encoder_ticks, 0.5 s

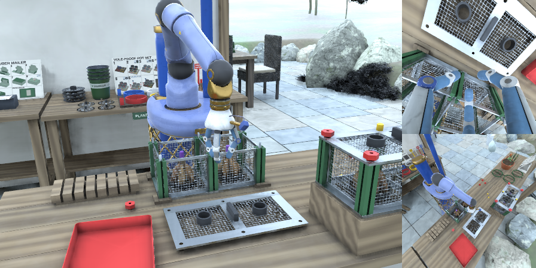R joints 23 45 34 90 -29 55 110, 572 -2 164, -2 -1 -100, 0 -100 1, 38, tips 0 -27 147, 24 13 146, -23 13 147. Torso joints 582. Base. Camera 1535 -316 584, -91 24 -33, 27 96 -3
2307,2561,2433,3068,1717,2679,3305,38,0,-27,147,24,13,146,-23,13,147,582,0,0,2048

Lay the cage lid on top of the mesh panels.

2201,2781,2385,2708,1703,2783,3237,38,0,-27,147,24,13,146,-23,13,147,582,0,0,2048
